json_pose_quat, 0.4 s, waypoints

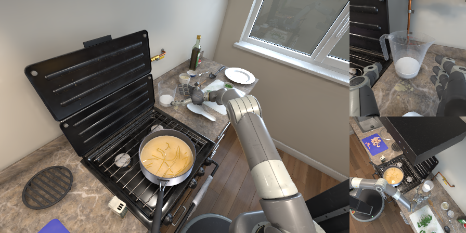R 220 -820 996, 84 -44 -31, -47 -88 1, 134, tips 0 -80 176, 30 78 179, 0 78 179, -30 78 178. Camera 425 13 1668, -16 -68 -71, -99 14 9
{"arm": {"position": [0.220, -0.820, 0.996], "rotation": [0.143, 0.787, -0.193, 0.568], "gripper": 0.134, "thumb": [0.000, -0.080, 0.176], "index": [0.030, 0.078, 0.179], "middle": [0.000, 0.078, 0.179], "ring": [-0.030, 0.078, 0.178]}}

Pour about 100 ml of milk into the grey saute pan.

{"arm": {"position": [0.267, -0.847, 0.982], "rotation": [0.146, 0.786, -0.194, 0.569], "thumb": [0.000, -0.079, 0.176], "index": [0.030, 0.078, 0.178], "middle": [0.000, 0.078, 0.178]}}
